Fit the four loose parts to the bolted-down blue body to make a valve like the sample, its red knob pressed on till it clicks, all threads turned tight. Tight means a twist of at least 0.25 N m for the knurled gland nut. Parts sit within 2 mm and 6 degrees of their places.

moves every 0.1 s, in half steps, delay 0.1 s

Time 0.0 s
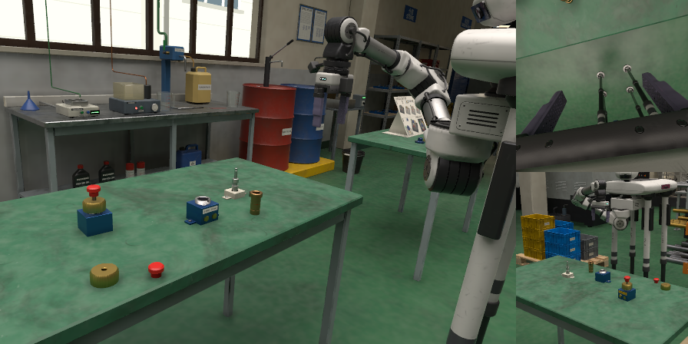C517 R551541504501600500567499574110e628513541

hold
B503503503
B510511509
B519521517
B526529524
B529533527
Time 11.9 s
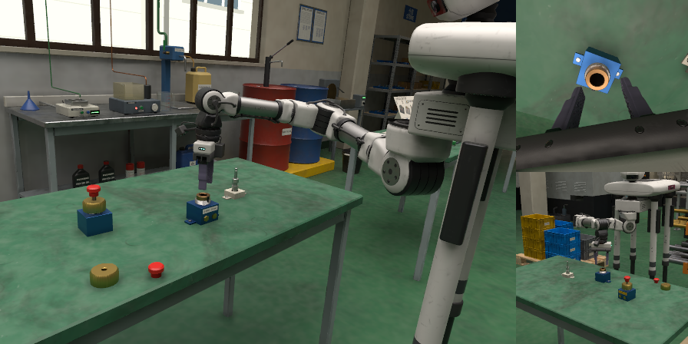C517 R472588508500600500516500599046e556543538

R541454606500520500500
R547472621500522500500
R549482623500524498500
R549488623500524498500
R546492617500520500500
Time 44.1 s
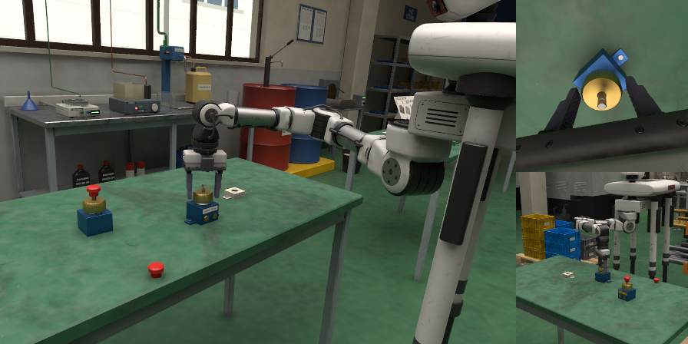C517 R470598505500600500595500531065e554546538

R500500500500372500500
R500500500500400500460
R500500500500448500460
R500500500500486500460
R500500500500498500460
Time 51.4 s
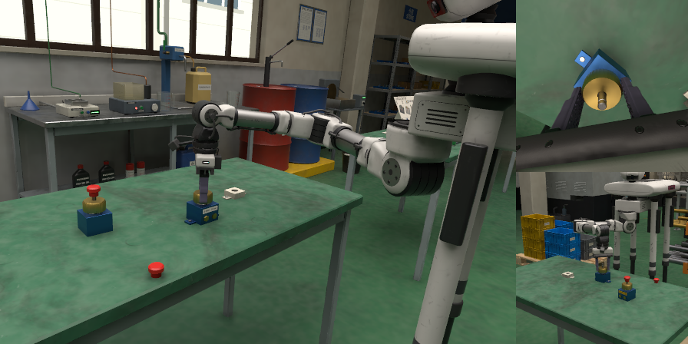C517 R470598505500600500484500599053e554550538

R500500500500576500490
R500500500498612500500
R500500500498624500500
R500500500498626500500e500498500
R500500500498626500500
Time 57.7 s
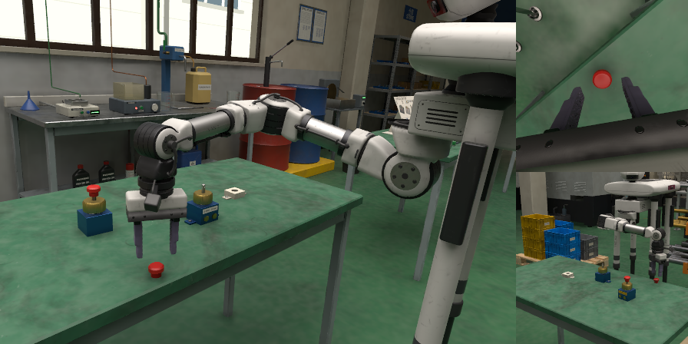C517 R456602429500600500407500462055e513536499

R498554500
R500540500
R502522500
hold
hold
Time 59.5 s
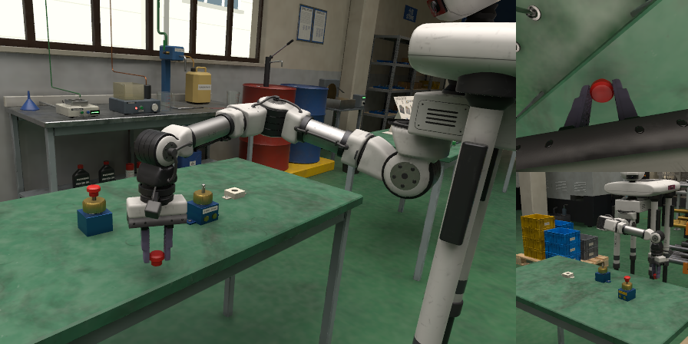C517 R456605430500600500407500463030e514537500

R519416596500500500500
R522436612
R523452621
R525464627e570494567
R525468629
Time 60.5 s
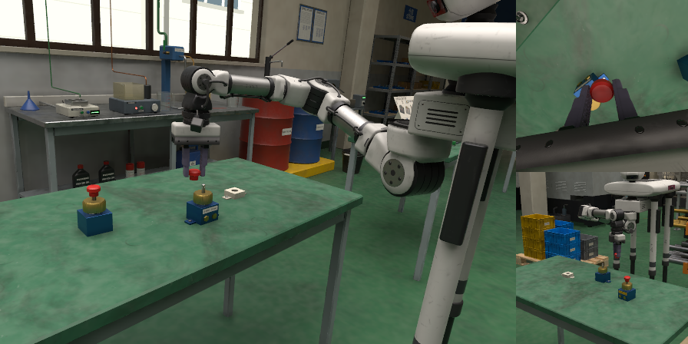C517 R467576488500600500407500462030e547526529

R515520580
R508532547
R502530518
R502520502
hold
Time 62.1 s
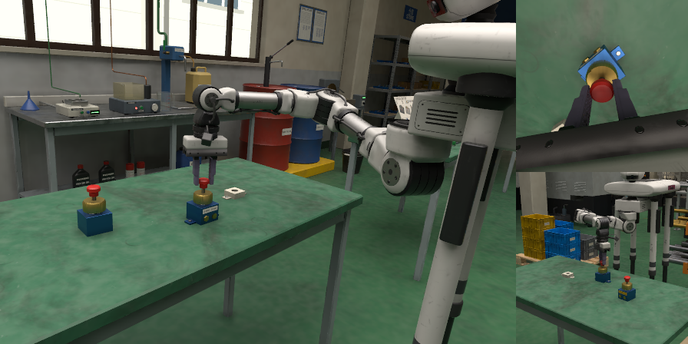C517 R470588505500600500407500463030e555534536

R500524500
R500524500
hold
hold
R500512500
R500502500
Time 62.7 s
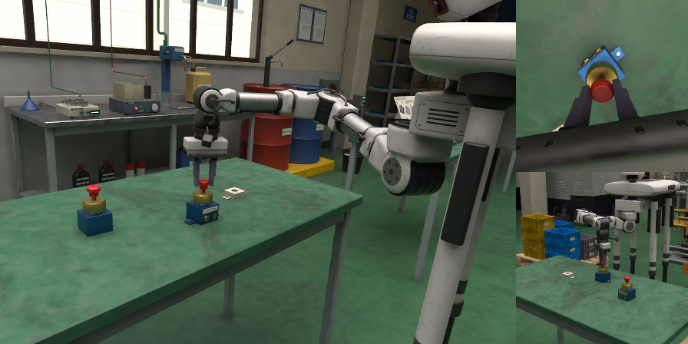C517 R470589505499600500407500463030e555534536

R500494500
R500488500
R500486500
R500488500
hold
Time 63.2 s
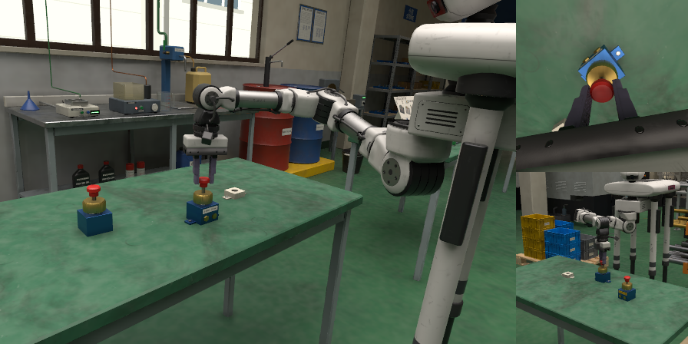C517 R470587505500600500407500463030e555533536

hold
R500500500
R500504500
R500508500
R500510500500500500525
hold
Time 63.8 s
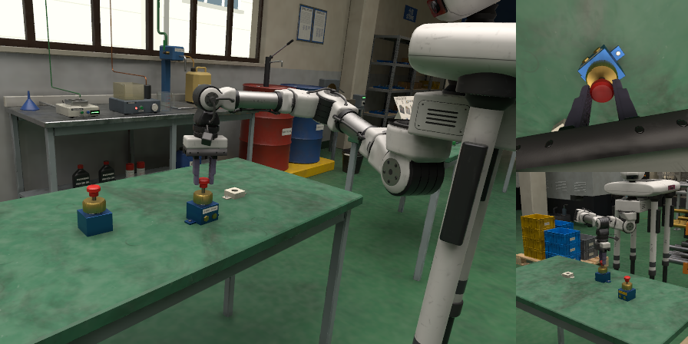C517 R470588505500600500407500463030e555534536

R500502500
hold
hold
hold
R500496500500500500524
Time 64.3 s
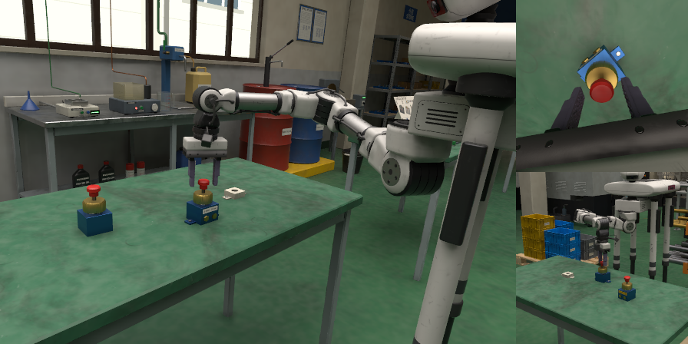C517 R470589505500600500407500463055e555534536

R500480500
R500456500
R500426500
R500406500
R500406500
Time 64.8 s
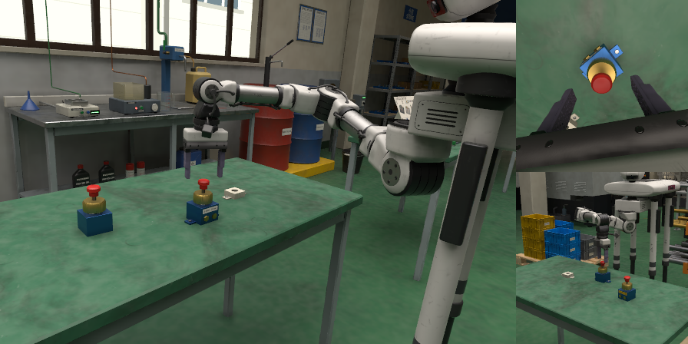C517 R470581505500600500407500463079e555530535

R500418500
R500442500
R500462500
R500482500
hold
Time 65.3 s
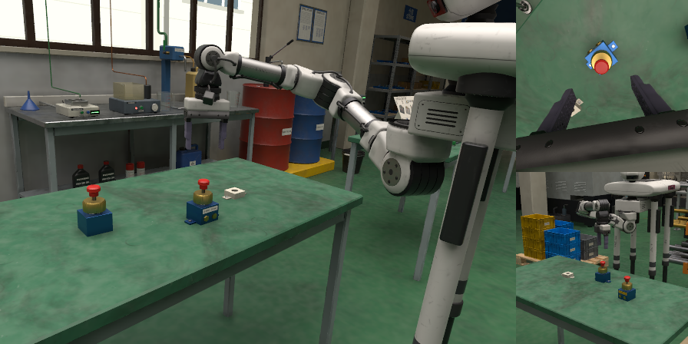C517 R470562505500600500407500463079e555521531

hold
hold
hold
hold
hold
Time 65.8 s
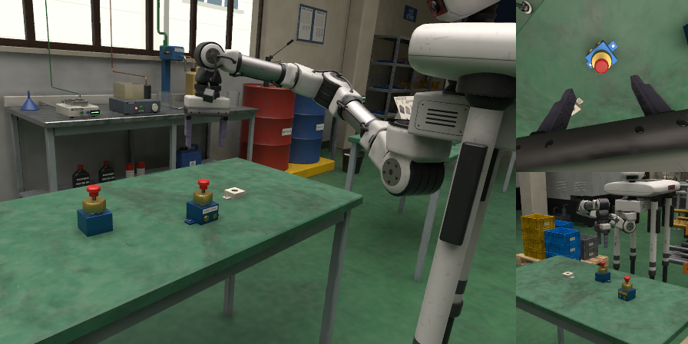C517 R470562505500600500407500463079e555521531

hold
hold
hold
hold
hold
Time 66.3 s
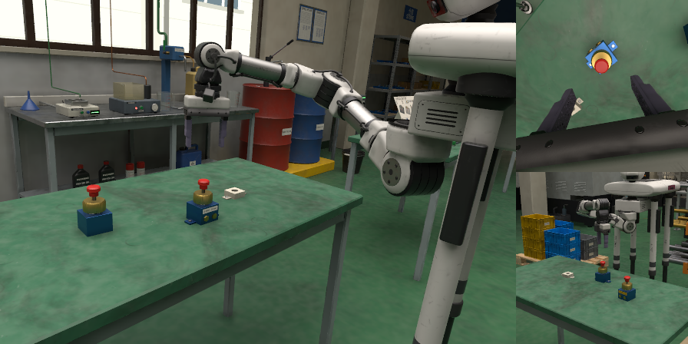C517 R470562505500600500407500463079e555521531

done
